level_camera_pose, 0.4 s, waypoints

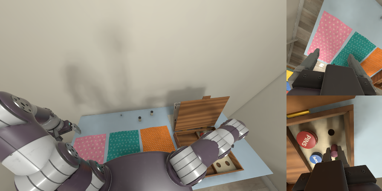R 635 878 300, 0 100 -1, 99 0 14, 23. L -452 597 227, 0 100 0, 89 0 46, 94. Base. Camera 931, 0 72 69, 100 0 0
R659720325500600499599500514023 L387649307500600500589500546094 B500500500

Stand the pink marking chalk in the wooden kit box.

R659722325500600499599500514018
